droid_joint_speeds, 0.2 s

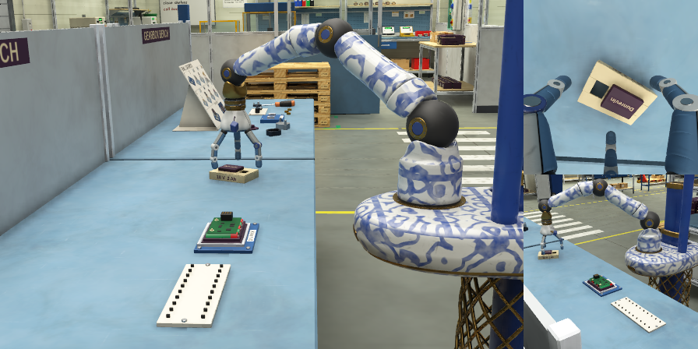R joints 47 51 18 64 -16 68 -2, 531 -357 913, -1 0 -100, 89 -45 0, 124, tips 0 -70 146, 60 35 147, -60 35 147. Torso joints 511. Base. Camera 350 1377 1311, 6 -97 -24, -100 -6 -2

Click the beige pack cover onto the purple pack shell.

[-0.01, 0.06, -0.02, 0.04, -0.01, -0.10, 0.02, 0.21, 0.000, 0.032, 0.001, -0.021, -0.011, 0.000, 0.021, -0.016, 0.000, 0.000, 0.000, 0.000, 0.00]
